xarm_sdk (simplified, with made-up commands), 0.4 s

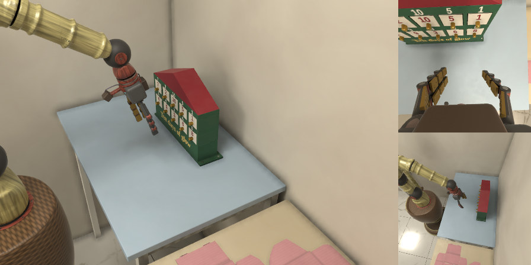R 500 -164 182, 26 -9 -96, -31 -95 1, 94. Base. Camera -149 -967 881, 61 54 -59, 67 -74 1
arm.set_servo_cartesian([500.4, -163.6, 181.8, 179.6, -15.9, -17.8])
arm.set_gripper_position(606)
base.move(0.0, 0.0, 0.0)

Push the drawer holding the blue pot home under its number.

arm.set_servo_cartesian([497.0, -160.6, 180.2, 180.1, -15.3, -17.9])
arm.set_gripper_position(850)
base.move(0.2, 0.0, 0.0)
